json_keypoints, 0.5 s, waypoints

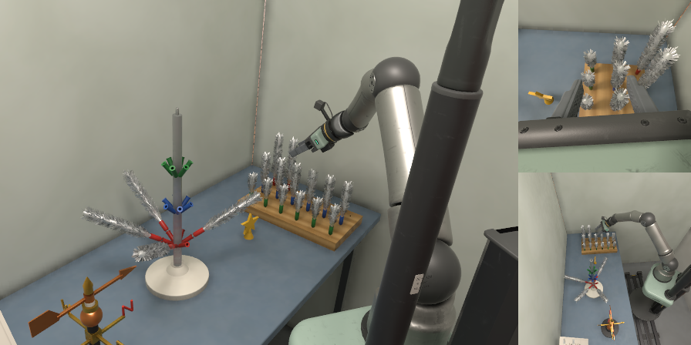R 734 -71 229, 60 46 -65, 66 -74 9, 58. Base. Camera -441 520 787, 83 -33 -45, -33 -94 8
{"arm": {"points": [662.0, -126.6, 307.2, 708.3, -42.4, 225.4, 759.9, -100.5, 232.1]}, "base": [0.0, 0.0, 0.000]}

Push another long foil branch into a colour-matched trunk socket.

{"arm": {"points": [741.6, -188.5, 257.8, 802.4, -96.6, 196.1, 848.2, -159.8, 196.7]}}
